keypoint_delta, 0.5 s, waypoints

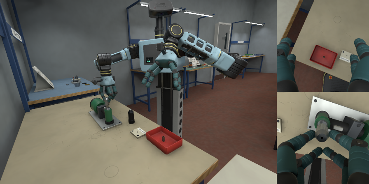R -184 240 741, 0 100 0, -77 0 64, 23, tips 18 -20 131, 19 18 131, -19 8 128, -19 -8 128. L 79 118 506, -32 83 -46, -82 0 57, 112, tips 19 66 131, 19 -66 131, -19 -66 131, -19 66 131. Base. Camera 399, -2 27 96, 100 6 0

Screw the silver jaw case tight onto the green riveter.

R483500504515500539486500461t500498500i500504500m500514504r500486503 L500500500t500500500i500500500m500500500r500500500 B500500500
